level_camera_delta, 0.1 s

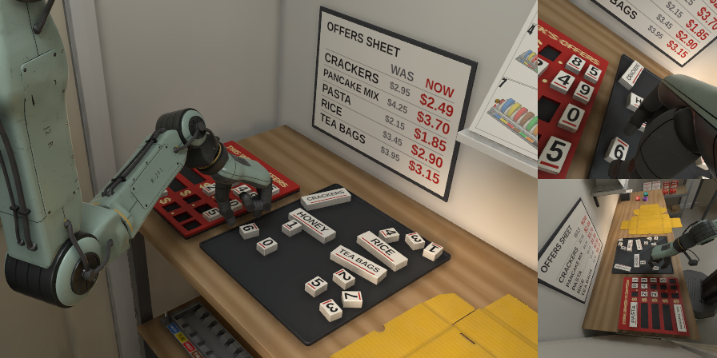R -33 721 1006, 2 100 0, 89 -2 45, 22, tips 19 27 149, 20 85 150, 8 52 89, -13 48 80. Camera 775, 1 53 85, 100 -2 0

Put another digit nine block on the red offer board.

R501503492501501500499t500500500i500500500m500500500r500500501
